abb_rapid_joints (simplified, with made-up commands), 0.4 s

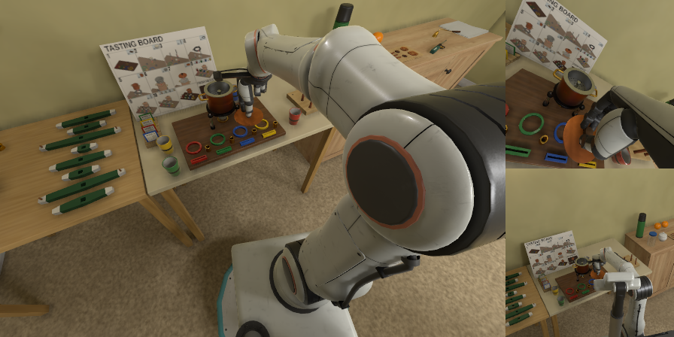R joints -5 -5 114 -14 39 -5, 604 64 147, 0 0 -100, 100 4 0, 13, tips 22 45 176, 34 75 178, 9 82 178, -15 61 79, -31 60 72. Torso joints 358. Base. Camera 12 144 614, 57 -10 -82, -17 -99 0
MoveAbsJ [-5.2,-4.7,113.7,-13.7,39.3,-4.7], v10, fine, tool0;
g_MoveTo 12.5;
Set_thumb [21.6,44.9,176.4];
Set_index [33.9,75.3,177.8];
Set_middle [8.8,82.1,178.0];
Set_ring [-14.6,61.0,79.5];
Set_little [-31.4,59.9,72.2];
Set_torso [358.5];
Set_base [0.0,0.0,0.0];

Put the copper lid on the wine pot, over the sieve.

MoveAbsJ [-7.6,-2.5,99.6,-19.0,53.7,-6.7], v300, fine, tool0;
g_MoveTo 0.3;
Set_thumb [22.3,55.8,173.5];
Set_index [33.1,72.5,176.8];
Set_middle [8.3,73.1,174.0];
Set_ring [-15.0,61.3,79.4];
Set_little [-30.5,59.3,72.4];
Set_base [-0.2,0.1,0.0];
